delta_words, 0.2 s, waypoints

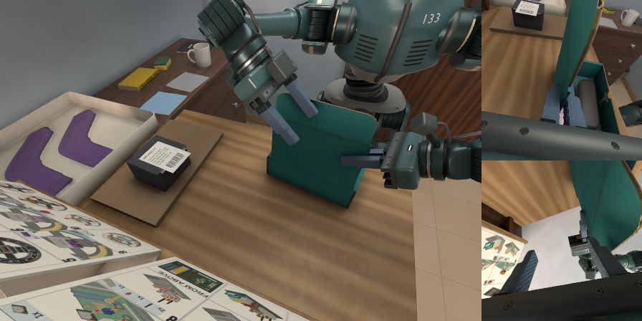R 91 263 335, 61 69 -38, 55 -2 84, 75. L 206 366 341, -72 47 51, 58 0 82, 7. Base. Camera 526, -4 73 69, 100 5 0

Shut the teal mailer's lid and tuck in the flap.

R right 39 down 1 near 14 tipaway 2 tipleft 1 L right 0 tipaway 0 close 7 B500500500
